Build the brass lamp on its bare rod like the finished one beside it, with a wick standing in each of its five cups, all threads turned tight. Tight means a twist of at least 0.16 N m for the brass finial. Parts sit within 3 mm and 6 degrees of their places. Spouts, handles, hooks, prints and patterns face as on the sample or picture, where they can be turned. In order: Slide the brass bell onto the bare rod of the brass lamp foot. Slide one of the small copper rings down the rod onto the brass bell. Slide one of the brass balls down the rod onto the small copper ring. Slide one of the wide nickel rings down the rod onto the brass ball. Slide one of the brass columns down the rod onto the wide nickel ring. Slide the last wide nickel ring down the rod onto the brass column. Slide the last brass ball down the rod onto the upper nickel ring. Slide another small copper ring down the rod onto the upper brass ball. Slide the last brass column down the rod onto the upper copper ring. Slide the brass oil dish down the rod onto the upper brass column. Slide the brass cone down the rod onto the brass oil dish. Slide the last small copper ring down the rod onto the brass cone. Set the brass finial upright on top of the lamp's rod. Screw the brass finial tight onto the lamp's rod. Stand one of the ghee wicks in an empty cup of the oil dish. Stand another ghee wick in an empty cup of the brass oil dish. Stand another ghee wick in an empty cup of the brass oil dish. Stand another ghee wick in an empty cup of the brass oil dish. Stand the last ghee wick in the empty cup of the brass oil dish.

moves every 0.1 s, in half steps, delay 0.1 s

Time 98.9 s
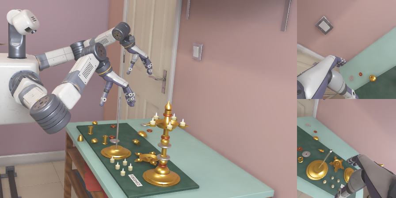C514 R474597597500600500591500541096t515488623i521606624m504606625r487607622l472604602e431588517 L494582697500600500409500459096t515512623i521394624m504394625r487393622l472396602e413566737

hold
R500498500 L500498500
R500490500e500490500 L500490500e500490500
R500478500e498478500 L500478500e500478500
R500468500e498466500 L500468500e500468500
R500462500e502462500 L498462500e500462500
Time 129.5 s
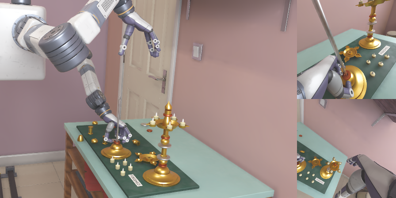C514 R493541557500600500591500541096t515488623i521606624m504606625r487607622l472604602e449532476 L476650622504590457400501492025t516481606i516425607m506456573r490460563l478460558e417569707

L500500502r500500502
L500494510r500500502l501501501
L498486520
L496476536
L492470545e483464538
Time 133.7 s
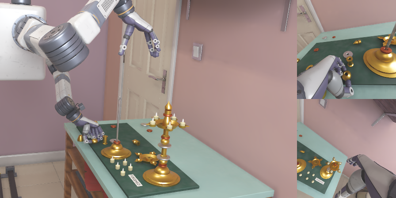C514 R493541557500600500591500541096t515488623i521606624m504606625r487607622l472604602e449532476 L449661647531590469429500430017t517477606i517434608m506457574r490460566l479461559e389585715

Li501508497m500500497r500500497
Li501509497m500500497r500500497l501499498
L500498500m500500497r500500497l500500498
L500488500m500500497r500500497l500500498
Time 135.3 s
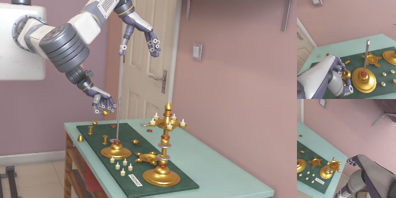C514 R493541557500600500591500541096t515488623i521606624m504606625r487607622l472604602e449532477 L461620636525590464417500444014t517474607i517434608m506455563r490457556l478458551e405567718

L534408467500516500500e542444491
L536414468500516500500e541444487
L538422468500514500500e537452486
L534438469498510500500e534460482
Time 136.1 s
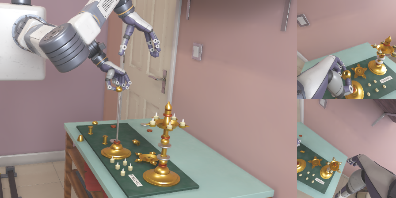C514 R493541557500600500591500541096t515488623i521606624m504606625r487607622l472604602e449532477 L475591623518590460409500459014t517474607i517435608m506455563r490457556l478458551e420550712

L505506497
hold
hold
hold
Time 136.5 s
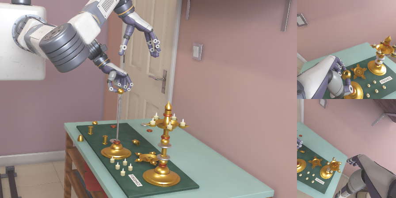C514 R493541557500600500591500541096t515488623i521606624m504606625r487607622l472604602e449532477 L477593622518590460409500459014t517474607i517435608m506455563r490457556l478458551e421551711

L500506500498500502500
L500512500495500503500
L498514500
L498516500
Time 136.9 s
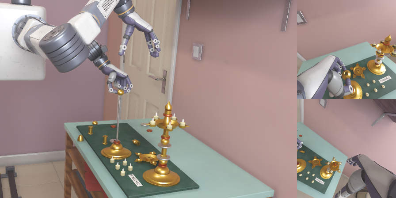C514 R493541557500600500591500541096t515488623i521606624m504606625r487607622l472604602e449532477 L477594622517589458409498459014t517474607i517435608m506455563r490457556l478458551e421552711

L500520500500500502500
L500524500
L500536500
L500554500e492528497
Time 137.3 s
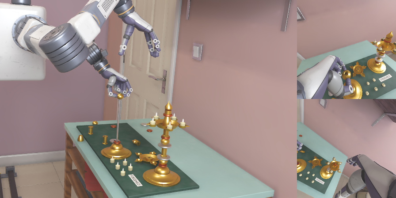C514 R493541557500600500591500541096t515488623i521606624m504606625r487607622l472604602e449532477 L476601622516589458409497459014t517474607i517435608m506455563r490457556l478458551e420556711

L500574500e491536494
L500586500e487544492
L500590500e484550489
L500592500e484550487
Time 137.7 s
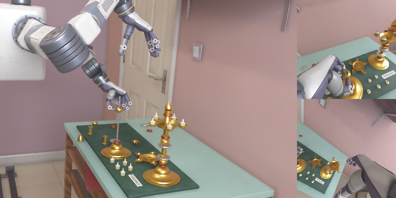C514 R493541557500600500591500541096t515488623i521606624m504606625r487607622l472604602e449532477 L476618622516589458409497459014t517474607i517435608m506455563r490457556l478458551e417565709

L500592500e484548485
L500592500e485546483
L500584500e485542483
L498574500e487536483
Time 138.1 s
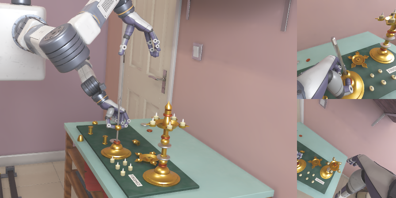C514 R493541557500600500591500541096t515488623i521606624m504606625r487607622l472604602e449532477 L476635622516589458409497459014t517474607i517435608m506455563r490457556l478458551e414572707

L498554500e490526486
L500534500e494518491
L500518500e497510495
L500508500t500494497i501507498e500504498
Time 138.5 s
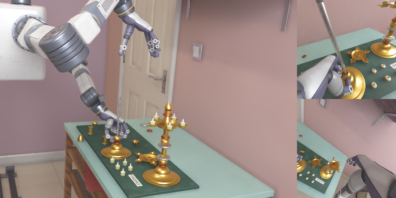C514 R493541557500600500591500541096t515488623i521606624m504606625r487607622l472604602e449532476 L476646622516589458409497459014t517474607i517435608m506455563r490457556l478458551e412578704

Lt500498499i500502499
L500500500t500501500i500499500
Lt500504501i500497500
Lt499506501i499496500
Lt499508500i499492500m500501505r500502504l500502504
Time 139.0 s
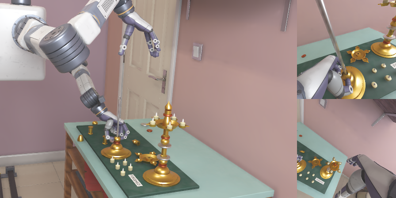C514 R493541557500600500591500541096t515488623i521606624m504606625r487607622l472604602e449532477 L476646622516589458409497459016t517475607i517432608m506455563r490457556l478458551e412579704

Lt499504499i499494500m500500506r500501504l500501503
Lm500500507r500502507l501502506
Lt500499499m500500506
Lm500501505r500500504l500500503
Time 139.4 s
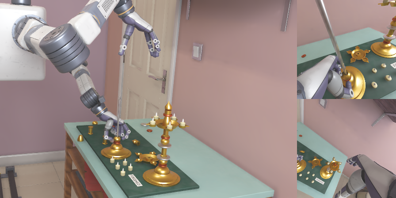C514 R493541557500600500591500541096t515488623i521606624m504606625r487607622l472604602e449532477 L476647622516589458409497459026t516481607i516425608m506456570r490459562l478460555e412579704

Lr500500502l500500502
Lr500500502l500500502
Ll501501502
L500498502
L496494509r500500501
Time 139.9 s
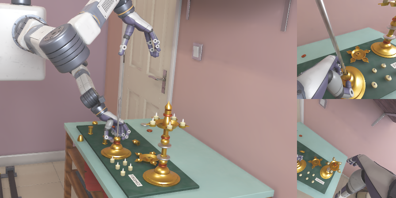C514 R493541557500600500591500541096t515488623i521606624m504606625r487607622l472604602e449532477 L476647622516589458409497459025t516481606i516425608m506457574r490459565l478460559e412579704

L492486521
L487476538
L483468550t499506503i499495502e474470546
L480474555500504500500e469466549
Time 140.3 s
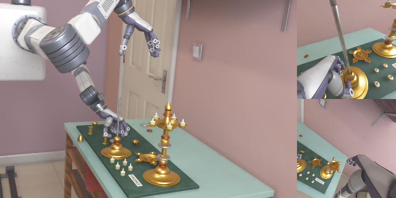C514 R493541557500600500591500541096t515488623i521606624m504606625r487607622l472604602e449532477 L475644626516589458409497459025t516481606i516425608m506457574r490459566l479461559e410577708

L478488553500510500500e465468547
L480500555500518498500e461464548
L479508559500526498500e459460548
L477514563502532498500e459456546
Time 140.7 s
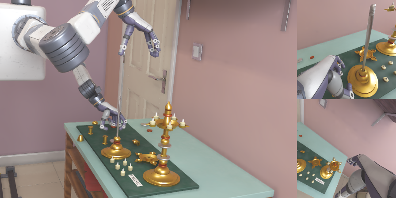C514 R493541557500600500591500541096t515488623i521606624m504606625r487607622l472604602e449532477 L470640638514589457406498466033t515486609i515421610m506457574r490459566l479461559e402569719

L478516565502534498500e460456542
L484516558500528498500e470464529
L488518545500520498500e481478517
L497522528e493494505
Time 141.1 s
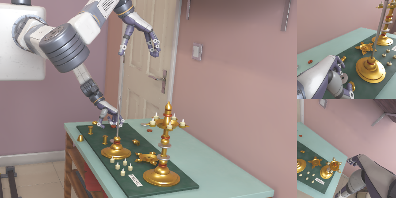C514 R493541557500600500591500541096t515488623i521606624m504606625r487607622l472604602e449532477 L465644651505590456401500488033t515487609i515420610m506457574r490459566l479461559e394561727

L505526517
L505520507
L504510501
L502504500500500500500
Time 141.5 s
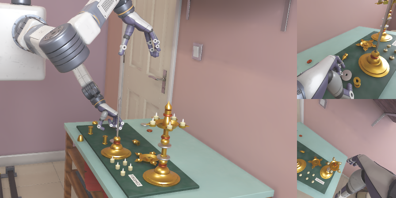C514 R493541557500600500591500541096t515488623i521606624m504606625r487607622l472604602e449532477 L465648655503590456400500492033t515487609i515420610m506457574r490459566l479461559e393561727

hold
hold
hold
L506506499
L512516500
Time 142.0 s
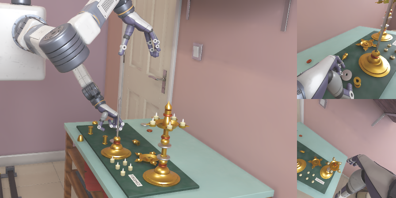C514 R493541557500600500591500541096t515488623i521606624m504606625r487607622l472604602e449532477 L465649656503590456400500492033t515487609i515420610m506457574r490459566l479461559e393561727

L522530502
L528540503
L524540502
L514536502
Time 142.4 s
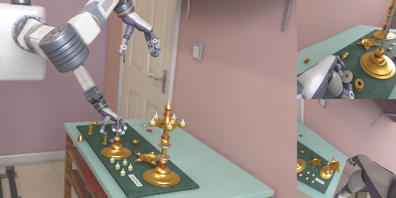C514 R493541557500600500591500541096t515488623i521606624m504606625r487607622l472604602e449532477 L470655656503590456400500492033t515487609i515420610m506457574r490459566l479461559e396565724

L504532501
L500524500t501495497i501504498
L500514500
Lt501495498i501504498
